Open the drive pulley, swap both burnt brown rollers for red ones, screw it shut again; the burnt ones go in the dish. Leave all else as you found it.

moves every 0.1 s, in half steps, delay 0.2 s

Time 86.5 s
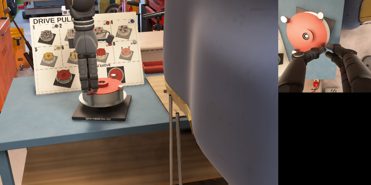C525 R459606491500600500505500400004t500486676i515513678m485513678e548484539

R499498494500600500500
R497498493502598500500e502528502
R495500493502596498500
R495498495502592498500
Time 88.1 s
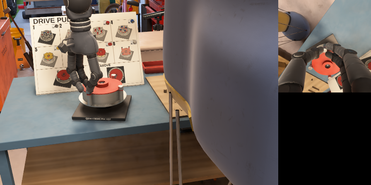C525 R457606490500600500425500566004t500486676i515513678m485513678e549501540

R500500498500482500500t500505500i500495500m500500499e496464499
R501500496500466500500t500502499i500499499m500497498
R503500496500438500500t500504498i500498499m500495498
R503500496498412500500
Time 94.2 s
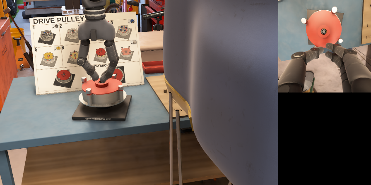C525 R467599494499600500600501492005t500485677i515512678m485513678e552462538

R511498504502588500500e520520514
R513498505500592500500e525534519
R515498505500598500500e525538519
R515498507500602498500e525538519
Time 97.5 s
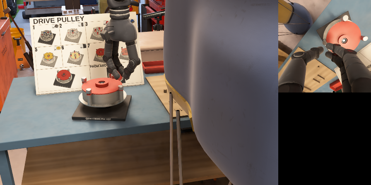C525 R485601502500600500422500563005t500485677i515512678m485513678e572478549

R486526481
R494520491
hold
R500502498
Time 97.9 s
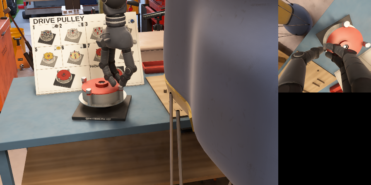C525 R482605498500600500422500563005t500485677i515512678m485513678e568482548

hold
hold
R498500498500498500500i500495500m500495500
R498500498500496500500
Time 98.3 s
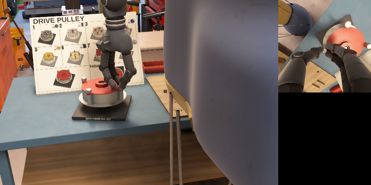C525 R482607498500600500422500563005t500485677i515512678m485513678e568483548

R498500498500494500500i500498500m500501500
R501500496500490500500t500506498i500498498m500498498
R501500496500476500500
R501500496500460500500i500498499m500496499e496486497
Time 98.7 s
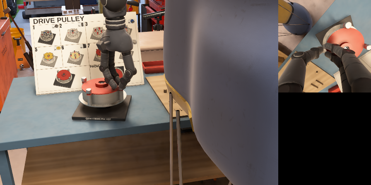C525 R482607498500600500420500560002t500485677i515509678m485511678e568483548

R501498496500436500500
R501498496500414500500m500496499
R502500498498404500500t500503499e497470495
R502500498498402500500
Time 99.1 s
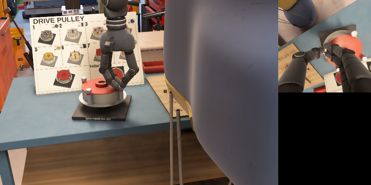C525 R482607497500600500404500527000t500489676i515507677m485511678e567480548

R502500498500402500500
R502500500500402500500t500503499i500499500m500497499e493466493
R502500502500402500500t500504498i500498499m500496498
R500500502500402500500t500504498
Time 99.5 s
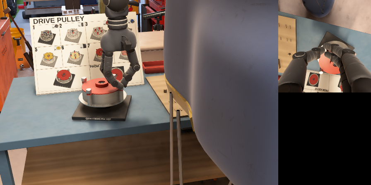C525 R483607497500600500410500457000t500490675i515506677m485510677e566474546

R500502500498402500500t500504499i500497499m500495498e492468490
R500502502498402500500i500497499m500494498
R498502502500400500500t500505498
R498502502500402500500t500506497i500497498m500493497e485466485
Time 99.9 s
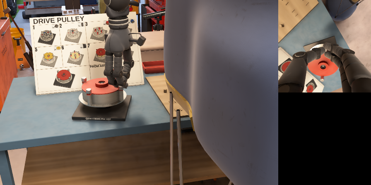C525 R484607498500600500461500408000t500491674i515505676m485510677e564466544

R496502501500402500500i500496498m500492497
R496502501498402500500t500507497
R496502501498400500500t500508497i500495498m500491496e483468482
R496502501500398500500m500490496
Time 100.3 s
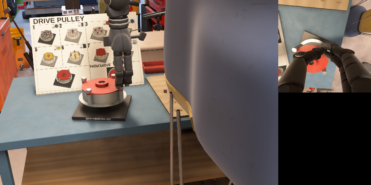C525 R484607499500600500532500405000t500492674i515505676m485510678e560458540

R496502499500398500500t500509497i500494498
R494502499500398500500t500509496i500494497m500489495e476468477
R494502499500398500500t500510495i500493497m500488495
R495502497500396500500e473466472
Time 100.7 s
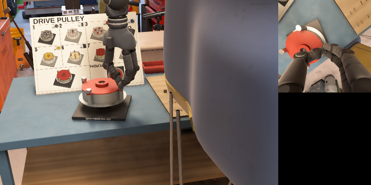C525 R483607500500600500588500452000t500493674i515504676m485511678e557450536

R495502497500396500500
R495502497500398500500e470468467
R495502497500398500500
R495502497500398500500
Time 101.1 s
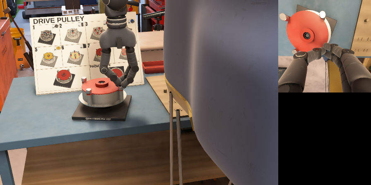C525 R482607500500600500597500526000t500493674i515504676m485511678e551442530

R495502497500398500500e467472463
R495502497500398500500
R495502495500396500500
R495500495500396500500e468474459
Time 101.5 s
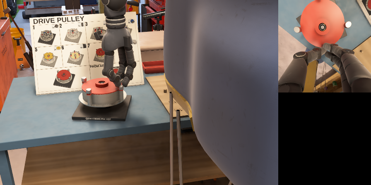C525 R482607499500600500553500585000t500493674i515504676m485511678e545435522

R495500495500396500500
R497500495500396500500
R497500495500420500500e472484466
R496500497500462500500
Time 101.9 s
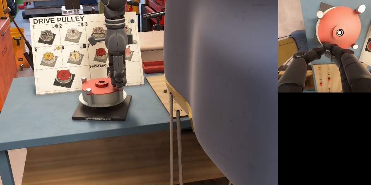C525 R482607498501600500479500598000t500493674i515504676m485510678e538428513

hold
R494502499500500502500
hold
hold
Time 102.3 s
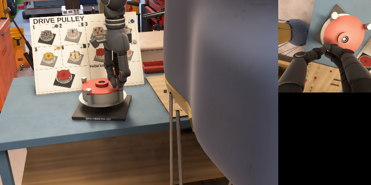C525 R482607498501600500454500589000t500492674i515504676m485510678e535425509

R495500497502504500500e504510511
R495498497502508500500t500506498i500498499m500492497e515516526
R494498499500526502500t500498501i500505501m500498499e534536552
R494498499500550502500t500494502i500509502m500502500e552554574
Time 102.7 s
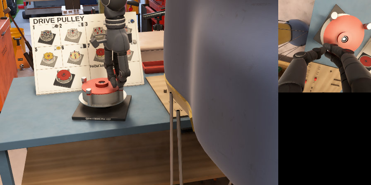C525 R482607498501600500455500590000t500492674i515504676m485510678e535426510

R496498501502576502500t500493502m500503500
R500498502502594500500t500493502m500503500
R500498500502602500500
R500498498500602500500t500499500
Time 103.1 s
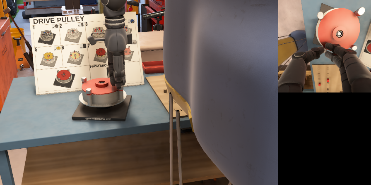C525 R481607499500600500495500600003t500487676i515511678m485512678e544434521

R502500500500602500500t500501500
R504500503502602500500e526540534
R502498500502602500500
R502498498502602498500
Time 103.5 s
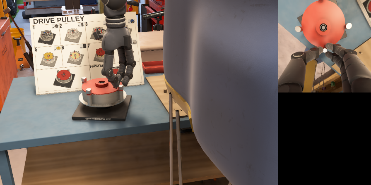C525 R482607499500600500565500576006t500485677i515512678m485513678e551442530

R505498497500602498500e523540527
R505500497500602500500
R505498497502602500500e525538526
R503500495502602500500
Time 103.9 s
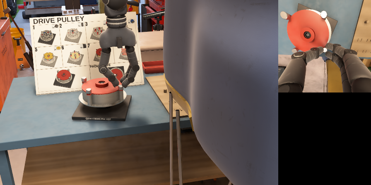C525 R483607500500600500598500520005t500485677i515513678m485513678e556450536

R503498496502602498500e516538520
R501500494500602498500
R501498494502600500500e513538515
R501500494502598500500
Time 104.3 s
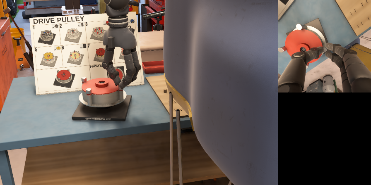C525 R484607500500600500580500440005t500485677i515513678m485513678e561458541

R500498492500598500500e514536513
R500498492500598500500e514536513
R499498494502596498500e512534513
R497500493502592498500e506530509
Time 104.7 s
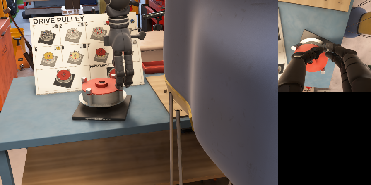C525 R484607499500600500519500402005t500485677i515513678m485513678e565466544

R497498493500588500500e502514502
R497498493500590500500
R497498493502594500500e503528505
R495500493502596500500
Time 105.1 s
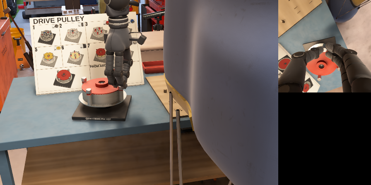C525 R484607498500600500461500408005t500485677i515513678m485513678e566471546

R495498495500598500500e509536508
R495500495500598500500
R495498497502598500500e505532505
R495500497502598498500
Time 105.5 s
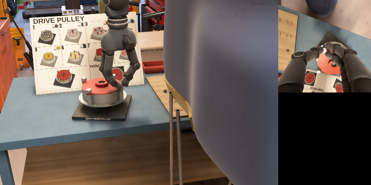C525 R483607498500600500407500464005t500485677i515513678m485513678e568477547

R492500498500598500500
R494502499500600500500e505534503
R496502499502590500500
R496498497502552500500
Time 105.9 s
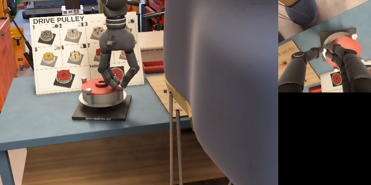C525 R482607498500600500406500535005t500485677i515513678m485513678e569484548

Rt500501500
hold
hold
R498500498500498500500i500496500m500496500e500488500
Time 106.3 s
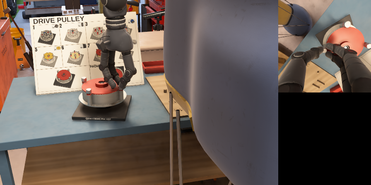C525 R482607498500600500422500563005t500486677i515513678m485513678e569488549

R498500498500494500500e491474494
R498500498500482500500i500496500m500495500e491460494
R501500496500466500500t500503499i500499500m500499500
R503500496500436500500t500506498i500498499m500497499e495470495
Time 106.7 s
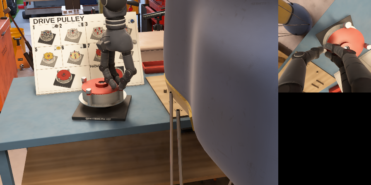C525 R482607498500600500420500560002t500486677i515509678m485511678e568485548

R503500496498412500500t500507498i500498499m500497498
R502500498498400500500m500496498
R502500498500398500500t500505498e491470492
R502500498500400500500
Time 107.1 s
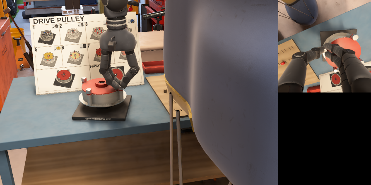C525 R483607497500600500401500514000t500488676i515507677m485511678e566477547

R500500500500404500500e500482498
R502500500498410500500
R502500500498410500500
R500500502500404500500
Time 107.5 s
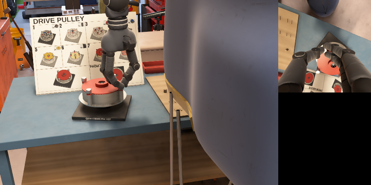C525 R484607498500600500416500446000t500489676i515507677m485510678e565471545

R500500502500398500500t500505498i500498499
R500500502500398500500t500504499i500499500e488466487
R498500500498398500500
R498500500498398500500t500504499i500499499m500495498
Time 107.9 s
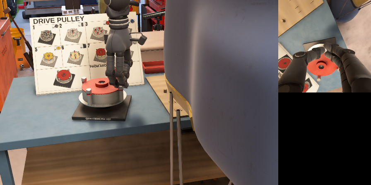C525 R484607499500600500472500404000t500491675i515506677m485511678e564466544

R498502502498398500500i500498499m500495498e487468485
R498502502500398500500t500504498i500497499m500495498
R496502499500396500500t500505498i500497499m500494498e480464480
R496502499498396500500m500493498
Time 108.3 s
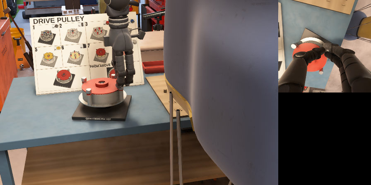C525 R484607499500600500544500410000t500492675i515506676m485510678e561458541

R494502499498398500500t500506497i500497498m500493497
R494502499500398500500t500507497i500496498m500492497e476468477
R494502499500398500500t500508497i500496498
R495502497500398500500i500495498m500491496e473468472
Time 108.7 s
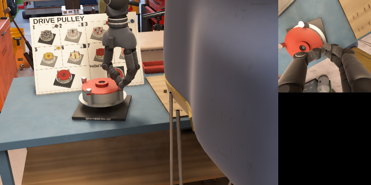C525 R484607500500600500590500456000t500492675i515505676m485510678e557450536

R495502497500398500500t500509496m500490496
R495502497500398500500i500494498
R495502495500398500500e468468465
R495502495500396500500
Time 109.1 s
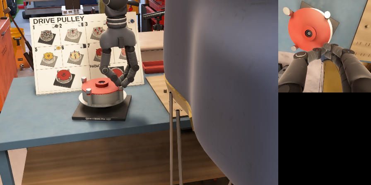C525 R482607500500600500593500538000t500493675i515505676m485511678e551442530

R495502495500394500500
R497502493500394500500
R497502493500394500500e466472458
R497502493500392500500
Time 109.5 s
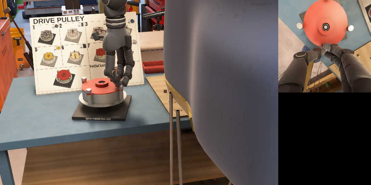C525 R482607499500600500541500591000t500493674i515504676m485511678e545434522

R497502493500392500500
R499502494498394500500e466478456
R499502496498424500500
R496502497500466500500
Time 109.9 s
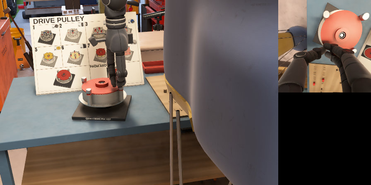C525 R482607498500600500464500593000t500493674i515504676m485510678e538428513

R496502497i500495497m500489495
hold
hold
R496500497500502500500t500507496i500497498m500491496e505512513
R496500497500504500500t500501499i500502500m500496498e514516523
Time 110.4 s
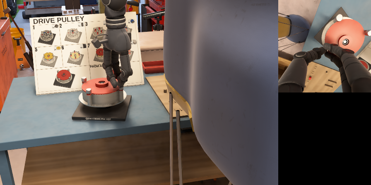C525 R482607498500600500443500582000t500493675i515504676m485510678e535425508

R496500497500520500500t500495502i500507502m500501500e531532549
R496498497502542500500t500493502i500508502m500503500e549552573
R498498500502568502500t500492503i500506502
R500498502502592502500t500494502
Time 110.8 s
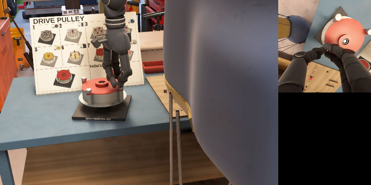C525 R482607498501600500448501585000t500492674i515507676m485510678e538428513

R498498502502602500500t500498501
R498498500500604500500t500501500
R500498500500604500500
R502498500502604500500
